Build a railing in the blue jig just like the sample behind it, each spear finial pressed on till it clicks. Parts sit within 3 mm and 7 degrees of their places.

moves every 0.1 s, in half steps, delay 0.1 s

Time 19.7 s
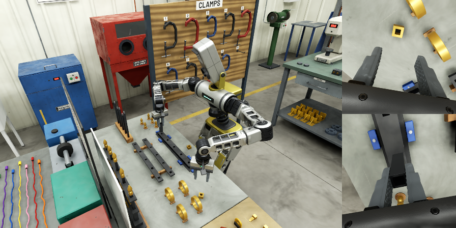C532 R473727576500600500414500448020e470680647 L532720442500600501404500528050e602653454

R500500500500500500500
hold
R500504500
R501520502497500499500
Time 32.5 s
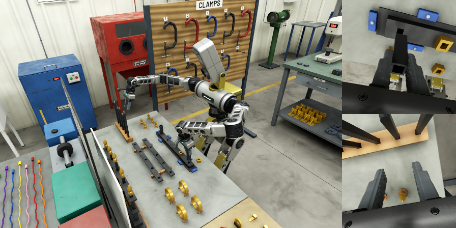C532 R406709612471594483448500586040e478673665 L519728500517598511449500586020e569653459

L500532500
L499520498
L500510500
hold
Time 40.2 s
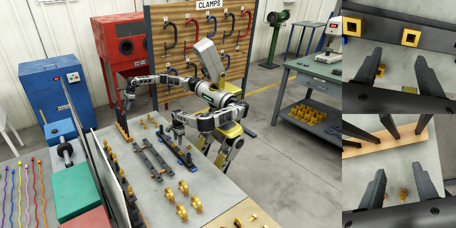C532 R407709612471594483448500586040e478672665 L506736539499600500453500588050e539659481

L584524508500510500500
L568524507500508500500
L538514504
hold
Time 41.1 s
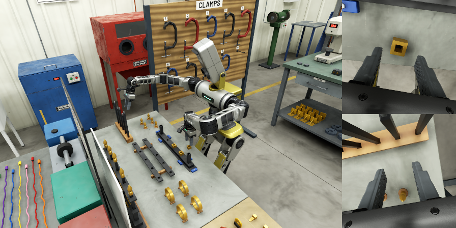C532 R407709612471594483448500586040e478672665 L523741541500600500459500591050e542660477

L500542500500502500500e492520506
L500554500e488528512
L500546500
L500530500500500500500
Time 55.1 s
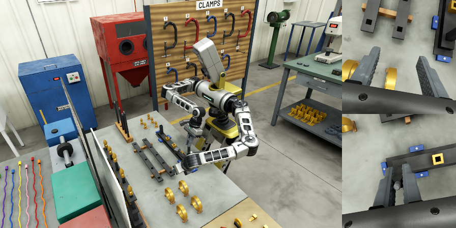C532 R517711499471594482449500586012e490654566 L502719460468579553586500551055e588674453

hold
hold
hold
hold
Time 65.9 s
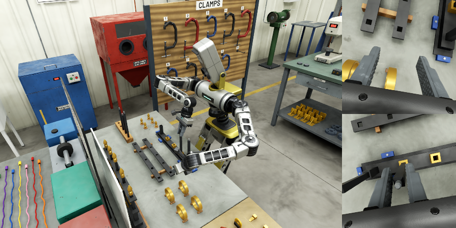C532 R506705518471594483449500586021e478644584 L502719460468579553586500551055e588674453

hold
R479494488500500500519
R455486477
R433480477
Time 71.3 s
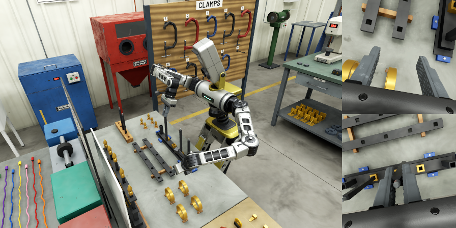C532 R486685541470594482449500586012e471636616 L502719460468579553586500551055e588674453

R539508488e508492471
Re502498490
hold
hold
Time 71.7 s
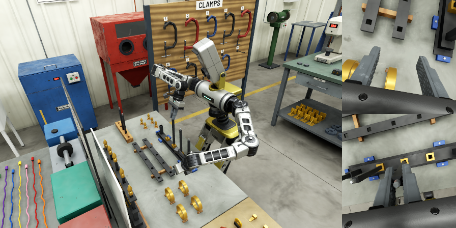C532 R495687538471594482449500586012e473634609 L502719460468579553586500551055e588674453

R500504500
R499512498
R500516500
R500518500
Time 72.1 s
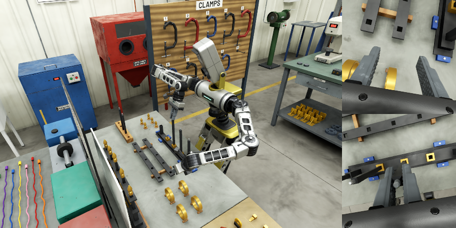C532 R495689538471594482449501586012e472635609 L502719460468579553586500551055e588674453

R500528500
R500536500
R500524500
hold
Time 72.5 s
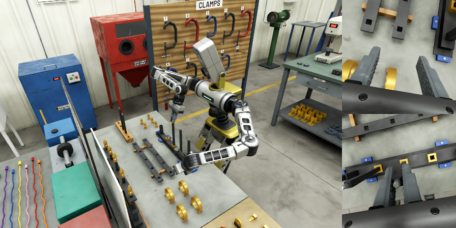C532 R495695538471594482449501586012e471637608 L502719460468579553586500551055e588674453

hold
hold
R500510500
R500522500
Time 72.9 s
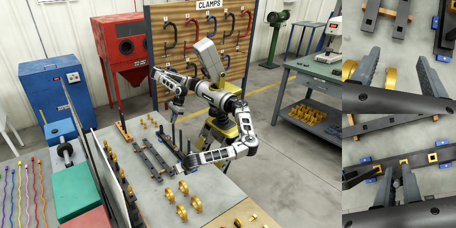C532 R495696538471594482449500586012e471638608 L502719460468579553586500551055e588674453

R503518501
R502506499
hold
R500498500
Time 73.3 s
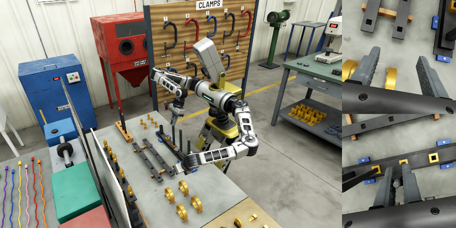C532 R495699538471594482449500586012e471639607 L502719460468579553586500551055e588674453

R500500500500498500510
R500500500500498500509
hold
hold
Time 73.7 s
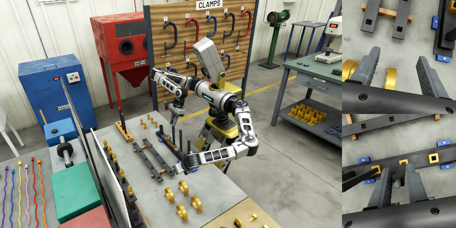C532 R495699538471594482448500586021e471640607 L502719460468579553586500551055e588674453

R501500502
hold
hold
hold
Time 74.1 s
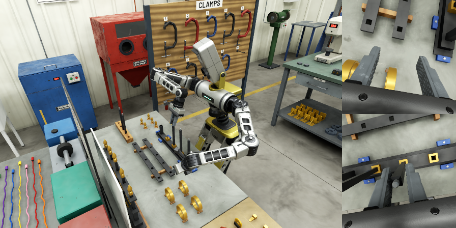C532 R495699538471594482448500586021e471640607 L502719460468579553586500551055e588674453

hold
hold
hold
R478492486500502500519
R452484475
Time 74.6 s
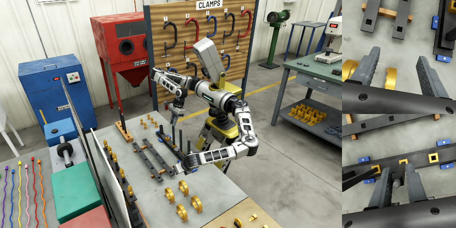C532 R495699538471594482448500586021e471640607 L502719460468579553586500551055e588674453

R429476473
R415470482
R409476509
R406486540e492508564
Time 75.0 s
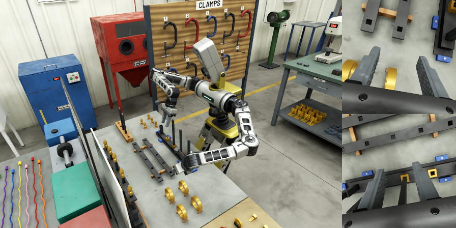C532 R481694533471594483449500586040e470641609 L502719460468579553586500551055e588674453

R408496563e493512581
R416504573e496518587
R423510578
R426512581
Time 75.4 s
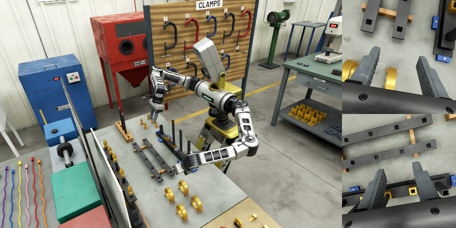C532 R461693545471594482449500586040e468644626 L502719460468579553586500551055e588674453

R427514583
R427516583
R427516583
R427516583
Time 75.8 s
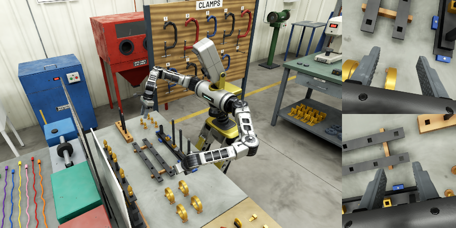C532 R444696563471594482449501586040e469650644 L502719460468579553586500551055e588674453

R427518583e520520555
R424518582e519514544
R423518578
R420518573
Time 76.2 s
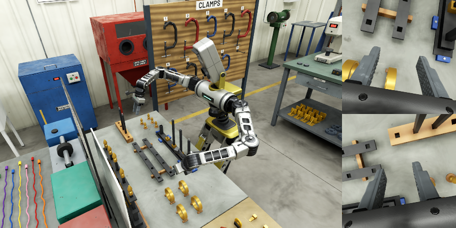C532 R427700581471594482449501586040e473655656 L502719460468579553586500551055e588674453

R415518562
R414518547
R426514517
R442510491
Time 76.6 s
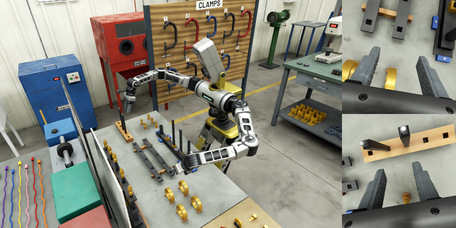C532 R408704594471594482449501586040e473658657 L502719461468579553586500551055e588674453

R455506477
R464504477
R479502486
R493500495
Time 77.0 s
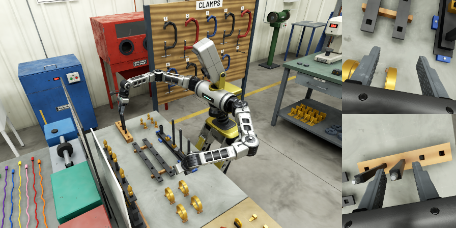C532 R398706591471594482449500586040e469658647 L502719460468579553586500551055e588674453

hold
hold
R500500500500500500460
hold
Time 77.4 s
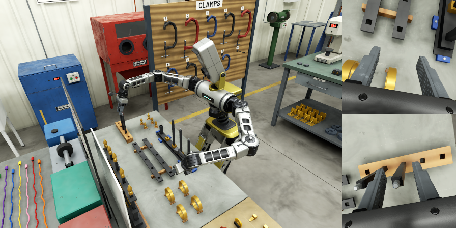C532 R397706591471594482449500586035e469658646 L502719460468579553586500551055e588674453

hold
hold
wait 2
R500474500
R500446500
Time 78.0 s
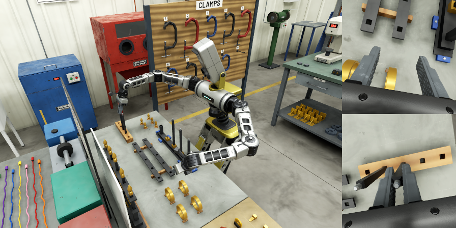C532 R397706591471594483449500586012e469658646 L502719460468579553586500551055e588674453

R505436497
R515444495
R544458485e512478519
R576470474e516484532
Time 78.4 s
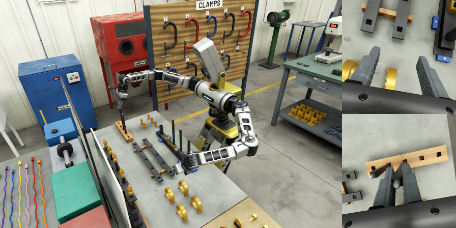C532 R399693590471594482449500586012e469654645 L502719460468579553586500551055e588674453

R596480468e518490536
R601486466e514494529
R604490462e513492522
R606490461
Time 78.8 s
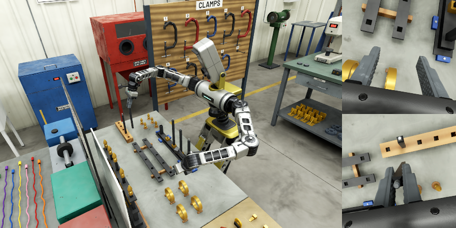C532 R420690583470594482449500586012e473652653 L502719460468579553586500551055e588674453

R606490461
R603490460
R601492457
R602496454
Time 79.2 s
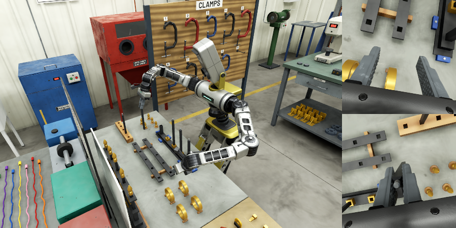C532 R443688575470594482449500586012e474650654 L502719461468579553586500551055e588674453

R601502452
R600510453e489472456
R600516453e490470447
R599518456e489474441
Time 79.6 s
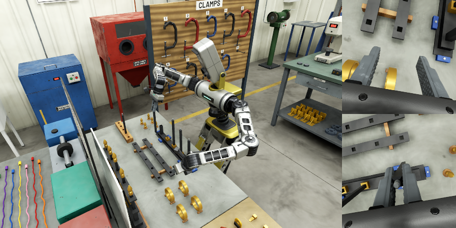C532 R465689565470594482449500586012e472645647 L502719460468579553586500551055e588674453

R587516464e491478442
R571512472e494480447
R539506483e497488468
R513502494
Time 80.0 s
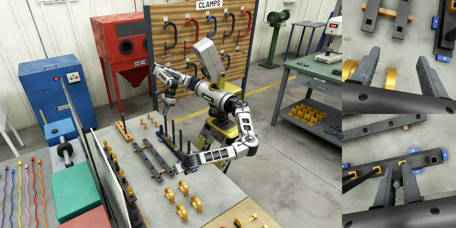C532 R483692558470594482449500586012e470640634 L502719460468579553586500551055e588674453

hold
hold
R500506500
R500512500
R500516500
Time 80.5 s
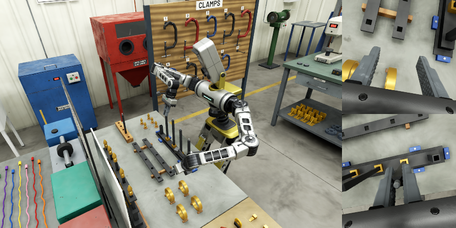C532 R483693557471594482449500586012e470640633 L502719460468579553586500551055e588674453

R500518500
R500528500
R500536500
R501524502
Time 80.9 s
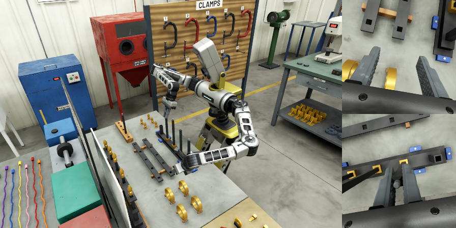C532 R483698557471594482449500586012e469642632 L502719460468579553586500551055e588674453

hold
hold
hold
R500512500
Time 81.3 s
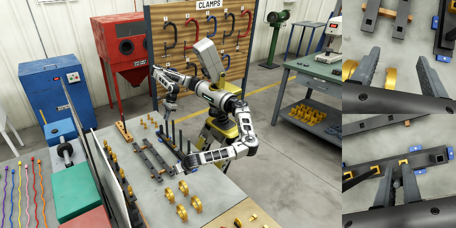C532 R483701557471594482449500586012e469643632 L502719460468579553586500551055e588674453

R500524500
R500518500
hold
R502498499
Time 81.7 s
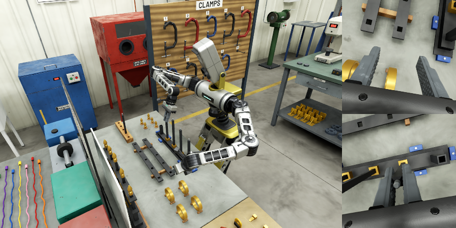C532 R483705557471594482449500586012e468645632 L502719460468579553586500551055e588674453

hold
R500500500500498500510
R500500500500500500509
hold
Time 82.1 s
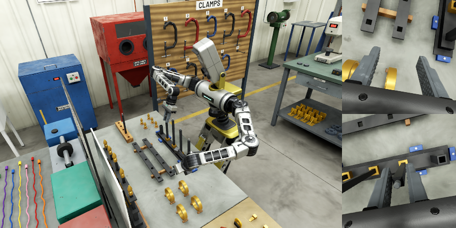C532 R483705557471594482448500586022e468645631 L502719460468579553586500551055e588674453

hold
hold
hold
R479492488500500500519
R457486477
